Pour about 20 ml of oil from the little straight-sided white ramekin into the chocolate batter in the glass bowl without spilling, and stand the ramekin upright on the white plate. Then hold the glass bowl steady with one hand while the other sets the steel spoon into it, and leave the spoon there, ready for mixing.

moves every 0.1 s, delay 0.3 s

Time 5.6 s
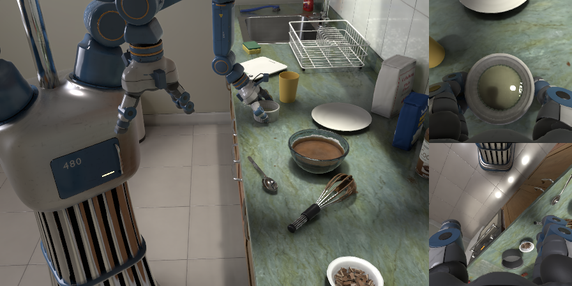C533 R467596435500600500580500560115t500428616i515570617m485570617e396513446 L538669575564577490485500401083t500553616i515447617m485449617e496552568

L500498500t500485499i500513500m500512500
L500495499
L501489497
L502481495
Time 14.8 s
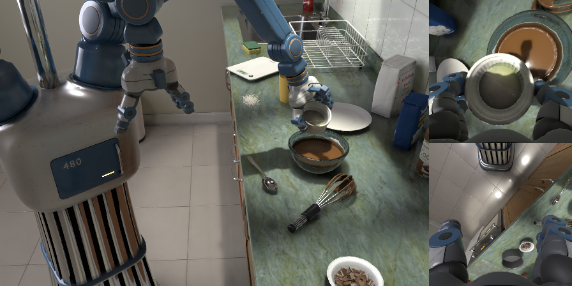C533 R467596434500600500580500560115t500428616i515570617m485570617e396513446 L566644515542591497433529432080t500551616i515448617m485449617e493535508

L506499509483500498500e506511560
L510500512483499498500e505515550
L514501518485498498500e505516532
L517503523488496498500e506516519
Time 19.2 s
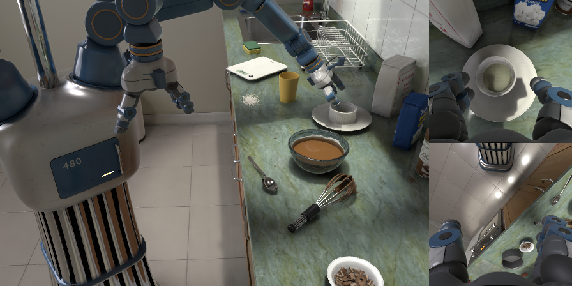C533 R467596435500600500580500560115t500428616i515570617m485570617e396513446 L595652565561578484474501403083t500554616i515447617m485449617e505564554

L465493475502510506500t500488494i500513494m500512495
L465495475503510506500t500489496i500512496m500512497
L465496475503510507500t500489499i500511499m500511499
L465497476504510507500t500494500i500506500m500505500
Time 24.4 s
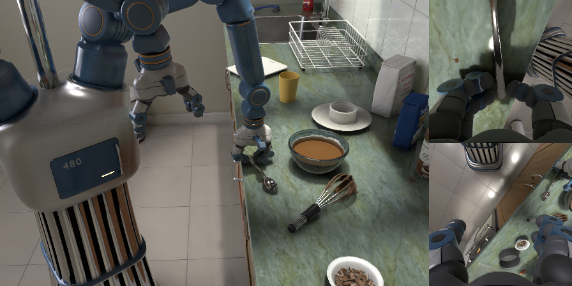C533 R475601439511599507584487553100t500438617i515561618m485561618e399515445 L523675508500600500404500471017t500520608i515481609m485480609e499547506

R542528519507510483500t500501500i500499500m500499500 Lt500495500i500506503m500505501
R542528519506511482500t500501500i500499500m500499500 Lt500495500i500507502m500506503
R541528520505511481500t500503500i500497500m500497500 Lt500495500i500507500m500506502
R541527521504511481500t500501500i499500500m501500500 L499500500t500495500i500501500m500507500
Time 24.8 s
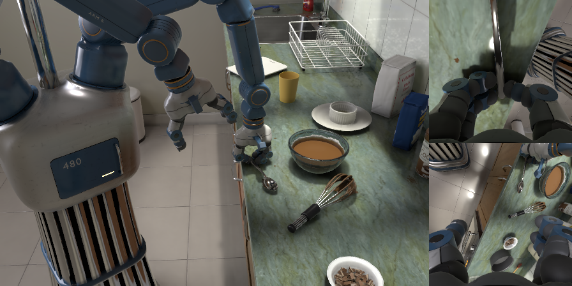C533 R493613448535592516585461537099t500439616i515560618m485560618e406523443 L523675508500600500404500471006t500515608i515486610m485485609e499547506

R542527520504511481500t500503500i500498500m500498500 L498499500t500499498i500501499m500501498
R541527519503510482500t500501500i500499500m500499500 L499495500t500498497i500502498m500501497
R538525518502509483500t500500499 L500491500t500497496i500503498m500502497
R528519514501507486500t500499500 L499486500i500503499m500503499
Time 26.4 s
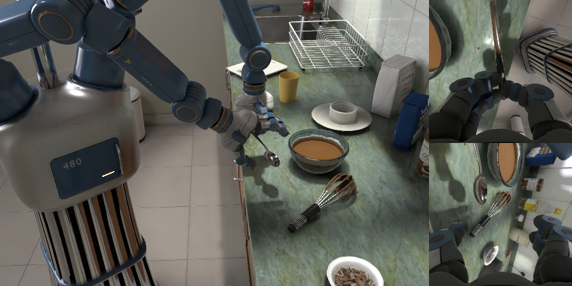C533 R526636465580560508560420507095t500440616i515558617m485558617e429549451 L523649508500600500404500471000t500512608i515491612m485490611e486527505

Rt500505500i500495500m500495500 L505495502501503500500
L511489504503506500500
Rt500505500i500495500m500495500 L521480506505511501500
Rt500505500i500495500m500495500 L531473509508516502500
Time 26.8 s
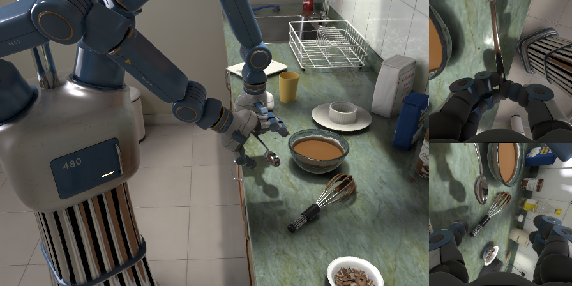C533 R526636465580560508560420507094t500441616i515557617m485557617e429549451 L523649508500600500404500472000t500512608i515491612m485490611e486527505

Rt500505500i500495500m500495500 L539472512509519501500
R501501502t500505500i500495500m500495500 L544474514510520500500
R504502508t500505500i500495500m500495500 L547478515510520499500
R508505517t500505500i500495500m500495500 L549482515510520499500
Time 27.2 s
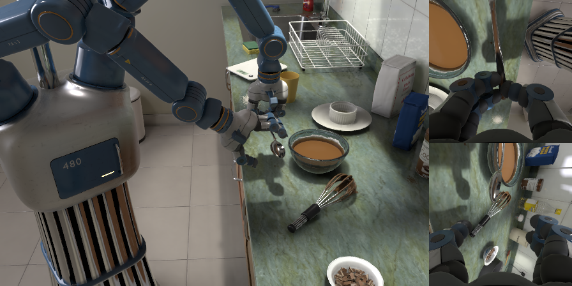C533 R526636465580560508560420507083t500447616i515552617m485552617e429549451 L534639512499599510400500491000t500512608i515491612m485490611e484526502

R515509530t500505500i500495500m500495500 L550487516510520498500
R521512542t500505500i500495500m500495500 L550492515509519497500
R523513547t500505500i500495500m500495500 L549497515508518497500
R523513547t500505500i500495500m500495500 L545499514507516496500
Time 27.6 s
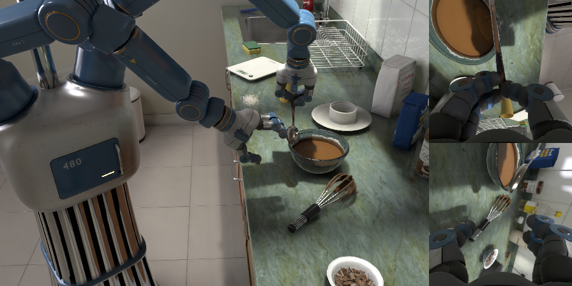C533 R529638470580560508560420506072t500452616i515546617m485546617e430550454 L555630519504597525402499522000t500512608i515491612m485490611e489532502

R522516543t500505500i500495500m500495500 L534500510505512497500
R521520536t500505500i500495500m500495500 L523500507504508497500
R519525522t500505500i500495500m500495500 L514500505502505498500
R516529510t500505500i500495500m500495500 L509501502501503499500
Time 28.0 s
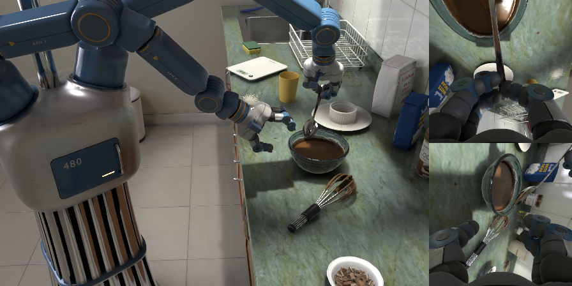C533 R538644491579560509560420507061t500457616i515541617m485541617e437559474 L575629526515593534411498546000t500512608i515491612m485490611e497543505

R513527503t500505500i500495500m500495500 L507501502501502499500
R510521501t500505500i500495500m500495500 L506501501501502499500
R506514500t500505500i500495500m500495500 L506500502501502499500
R503509500t500505500i500495500m500495500 L506500503500502499500
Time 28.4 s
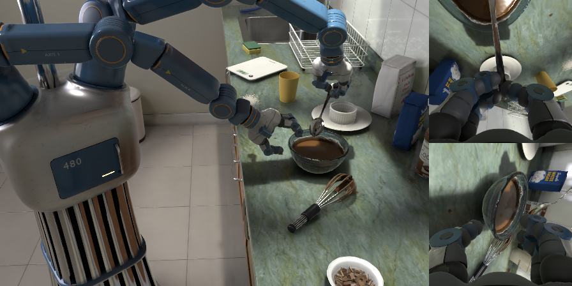C533 R546656500579560509560420507051t500463616i515536617m485536617e439577487 L581629528519591536415498552000t500512608i515491612m485490611e500548507

Rt500505500i500495500m500495500 L506501503500502499500
R500501500t500506500i500495500m500495500 L506501502501502499500
Rt500506500i500495500m500495500 L507500502501502500500
Rt500506500i500495500m500495500 L506500502501502500500
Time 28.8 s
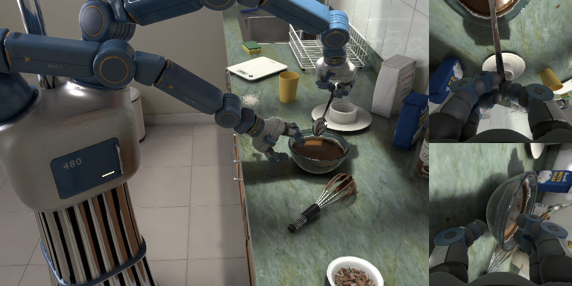C533 R548661500579560509560420507040t500468616i515531617m485531617e438591489 L584630530522591536416498554000t500512608i515491612m485490611e501550507

Rt500506500i500495500m500495500 L506501502501502499500
Rt500506500i500494500m500494500 L505500502500502499500
Rt500506500i500494500m500494500 L504500502500502500500
Rt500506500i500494500m500494500 L503500501
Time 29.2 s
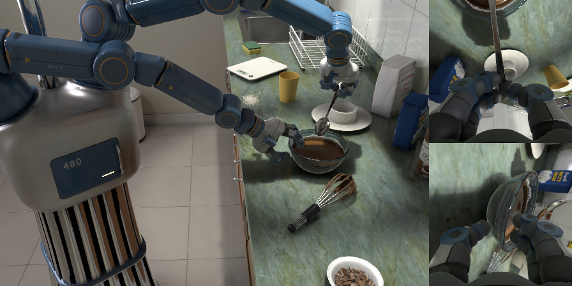C533 R549661500579560508560420507030t500474616i515527618m485527618e438591489 L587630530523590537418498557000t500512608i515491612m485490611e502553508

Rt500506500i500494500m500494500
Rt500506500i500494500m500494500
Rt500501499i500494499m500494499 L499499500
Rt500502498i500497499m500497499
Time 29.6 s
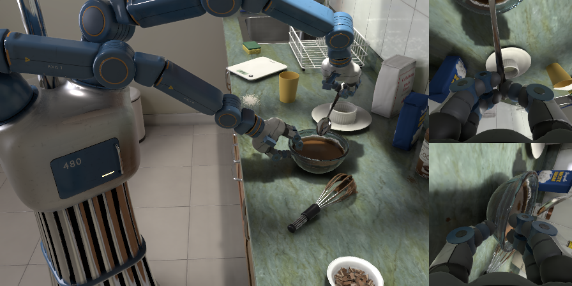C533 R549661500579560508560420507016t500481616i515520618m485520618e438591489 L589631531524590537419498559000t500512608i515491612m485490611e503555509

Rt500504497i500498498m500498498
Rt500506497i500498498m500498498
Rt500506497i500498498m500498498
Rt500506497i500497498m500497498
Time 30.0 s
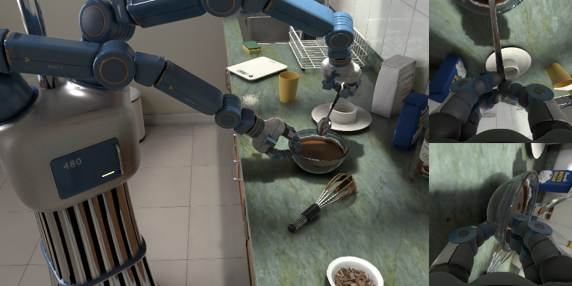C533 R548661500579560508560420507010t500483616i515515618m485515618e438591489 L589631531524590537419498559000t500512608i515491612m485490611e503555509

Rt500506497
R500497501 L499498501
hold
L499499500
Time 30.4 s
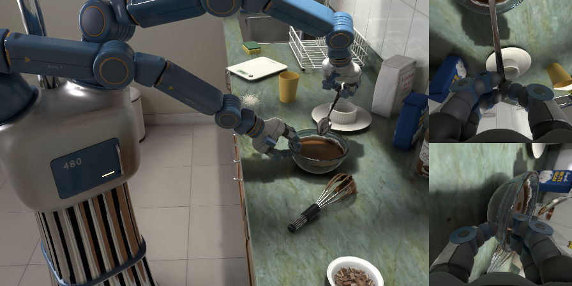C533 R548662500579560508560420507008t500484615i515515616m485515616e438591489 L589631531524590537419498559000t500512608i515491612m485490611e503555509

hold
hold
L499503499
L497507497
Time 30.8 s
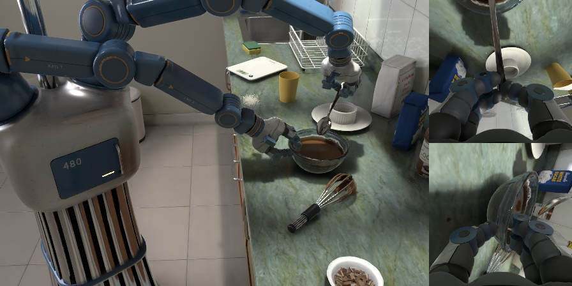C533 R548661500579560508560420507008t500485615i515515617m485515616e438591489 L589630531524590537419498559000t500512608i515491612m485490611e503554509

L495513495
L493519492e498508489
L492524491
L492524490
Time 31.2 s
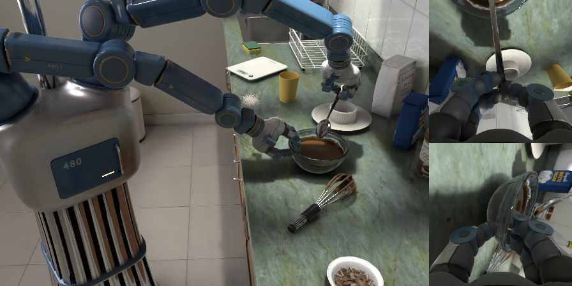C533 R548661501579560508560420507008t500485615i515515617m485515616e438591489 L588633530524590537419498559000t500512608i515491612m485490611e503555509

L492523492
L494520494
L496516496
R500499500 L498512498
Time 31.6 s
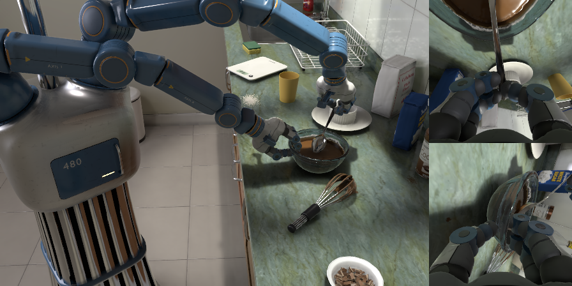C533 R548661500579560508560420507008t500485615i515515617m485515616e438591489 L585642526524590537419498559000t500512608i515491612m485490611e502559504

L499509500
L499507500
L500505500
L500503500
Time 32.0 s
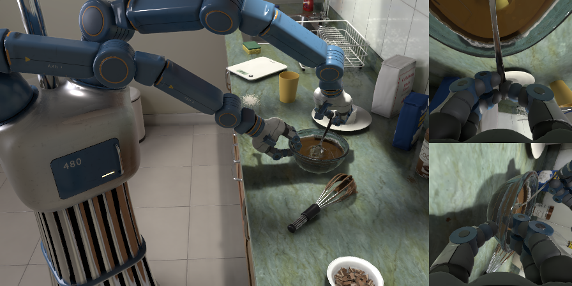C533 R548661500579560508560420507008t500485615i515515617m485515616e438591489 L584650524524590537419498559000t500512608i515491612m485490612e503563503

hold
hold
hold
hold
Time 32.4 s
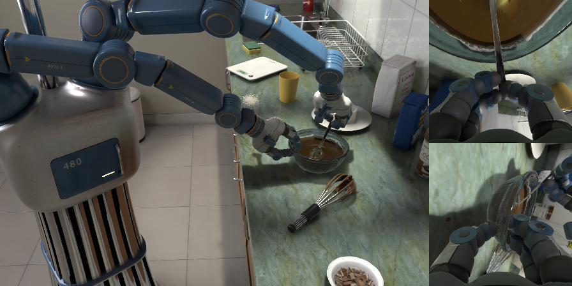C533 R548661500579560508560420507008t500485615i515515617m485515616e438591489 L584652524524590537419498559000t500512608i515491612m485490612e503565503

hold
hold
hold
hold
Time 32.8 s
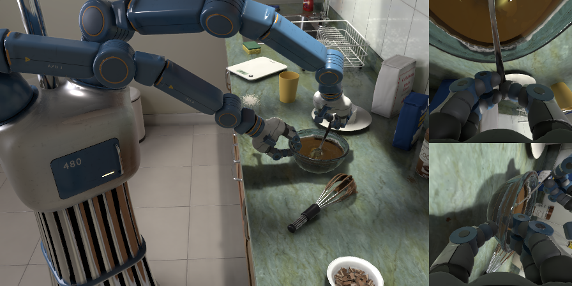C533 R548661500579560508560420507008t500485615i515515617m485515616e438591489 L584652524524590537419498559000t500512608i515491612m485491611e503565503

hold
hold
Lt500500499i500500499m500499499
Lt500507500i500492499m500491501
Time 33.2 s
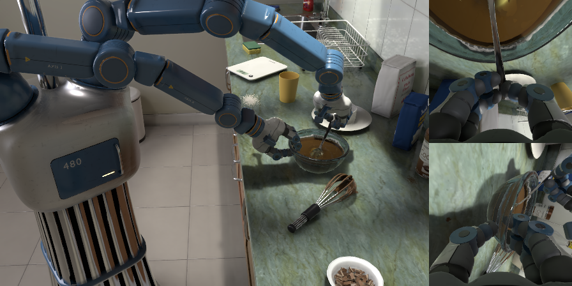C533 R548661500579560508560420507008t500485615i515515617m485515616e438591489 L584652524524590537419498559000t500512608i515491612m485491611e503565503

Lt500512500i500487499m500487500
Lt500513500i500486498m500487498
Lt500509500m500491498
Li500494499
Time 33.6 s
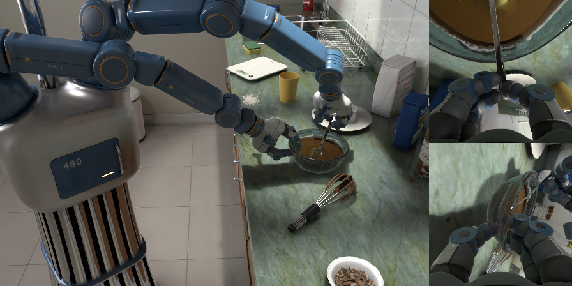C533 R548661500579560508560420507008t500485615i515515617m485515616e438591489 L584652524524590537419498559004t500514608i515488611m485487611e503565503

hold
hold
hold
hold
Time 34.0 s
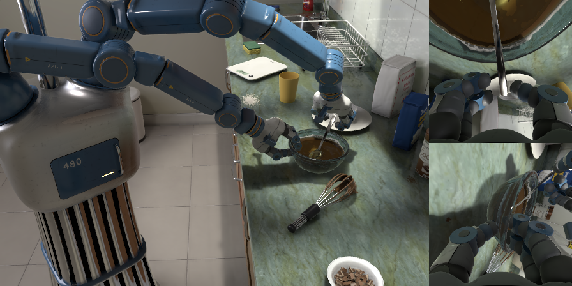C533 R548661500579560508560420507008t500485615i515515617m485515616e438591489 L584652524524590537419498559024t500525608i515478610m485478609e503565503

hold
Rt500504498i500498499m500498499 L499497500t500503500i500497500m500496500
Rt500501500i500499500m500499500 L497493498t500509500i500491500m500491500
Rt500499500i500501500m500501500 L495486496t500514502i500486502m500486502
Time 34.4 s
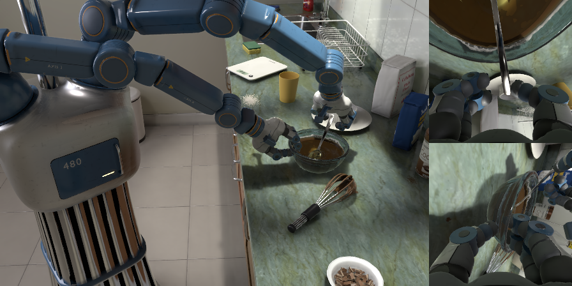C533 R548661500579560508560420507008t500485615i515515617m485515616e438591489 L584652524524590537419498559026t500525608i515476610m485476609e503565503

Rt500499500i500501500m500501500 L493481497t500514504i500485504m500486504
Rt500498500i500502500m500502500 L492476503
Rt500498499i500503500m500503500 L490473511i500494502
Rt500493499i500507500m500507500 L489472517
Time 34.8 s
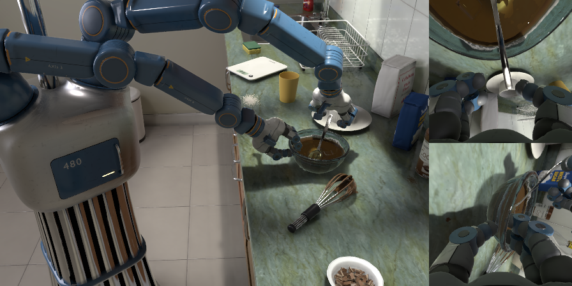C533 R549661500579560508560420507010t500483616i515516617m485516617e438591489 L582648523524590537419498559044t500534609i515468611m485468610e502562502

Rt500486499i500512500m500513500 L489474521
Rt500481499i500517500m500517500 L492481517
R499500500t500484500i500517501m500517501 L495488511
R498497500 L498494505
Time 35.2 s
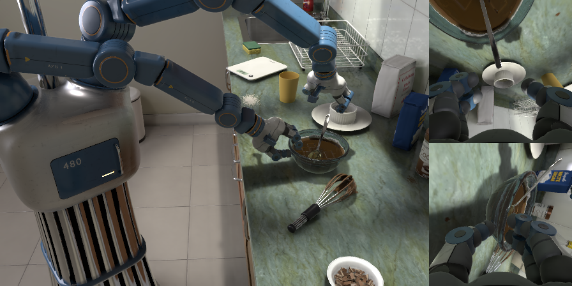C533 R549661500580560508560420507016t500480616i515518617m485518617e438591489 L579638527525590537419498559058t500541612i515460613m485460613e499550502

R497493499
R493488499
R489483500
R483479500
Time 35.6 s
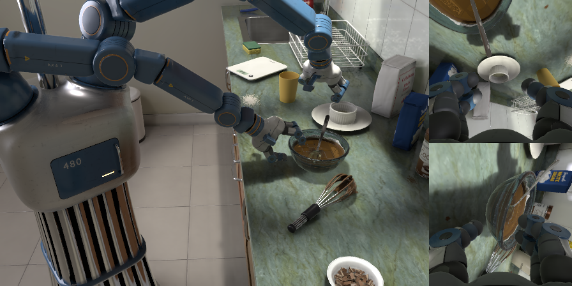C533 R548660500580560508560420507051t500462615i515536618m485536617e438589489 L576632532524590537419498559059t500542612i515460613m485460613e497543505

R477477499
R471475499
R468477499
R474483499
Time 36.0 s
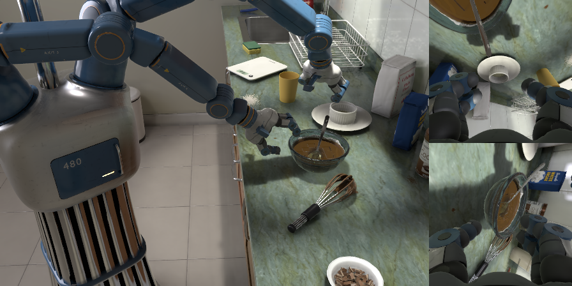C533 R543654500580560508560420507055t500461615i515538618m485538618e439574486 L576632532524590537419498559059t500542612i515460613m485460613e497543505

R483489499
R492495499
hold
hold
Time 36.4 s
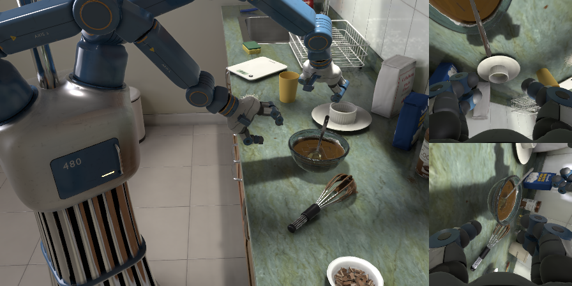C533 R530643499580560509559420507055t500460615i515538618m485538618e436555482 L576632532524590537419498559059t500542612i515460613m485460613e497543505

hold
hold
hold
R500501500
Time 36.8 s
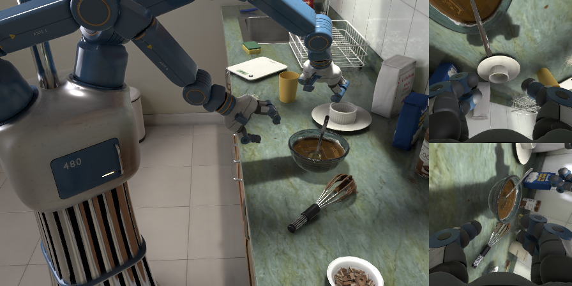C533 R529643498580560508560420507055t500460615i515538618m485538618e435553481 L576632532524590537419498559059t500542612i515460613m485460613e497543505

hold
hold
hold
hold
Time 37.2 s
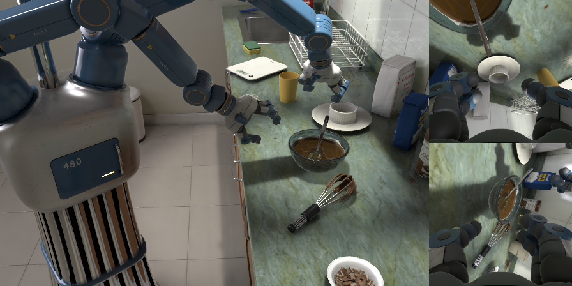C533 R529643498579560508560420507055t500460615i515538618m485538618e435553481 L576632532524590537419498559059t500542612i515460613m485460613e497543505

hold
hold
hold
hold
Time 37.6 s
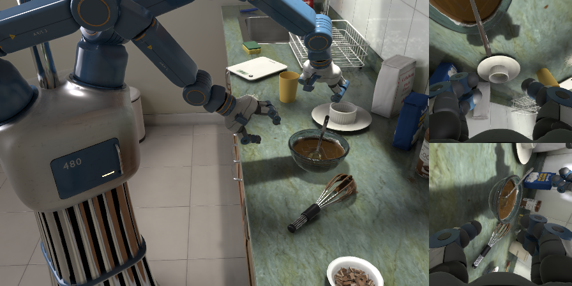C533 R529643498579560508560420507055t500460615i515538618m485538618e435553481 L576632532524590537419498559059t500542612i515460613m485460613e497543505

hold
hold
hold
hold
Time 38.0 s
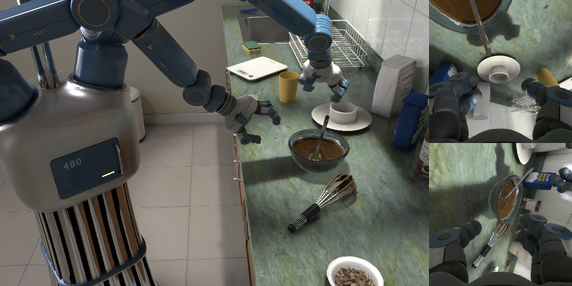C533 R529643498580560508560420507055t500460615i515538618m485538618e435553481 L576632532524590537419498559059t500542612i515460613m485460613e497543505

hold
hold
hold
hold
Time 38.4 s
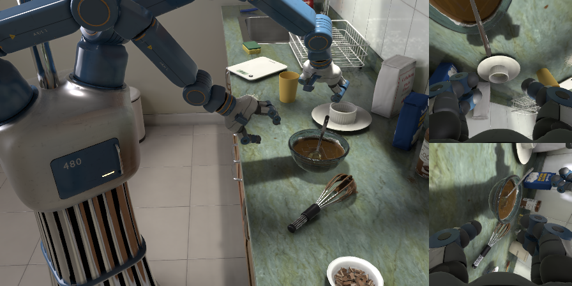C533 R529643498580560508560420507055t500460615i515538618m485538618e435553481 L576632532524590537419498559059t500542612i515460613m485460613e497543505

hold
hold
hold
hold
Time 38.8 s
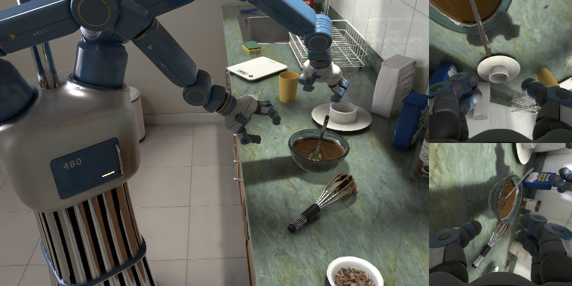C533 R529643498580560508560420507055t500460615i515538618m485538618e435553481 L576632532524590537419498559059t500542612i515460613m485460613e497543505

done
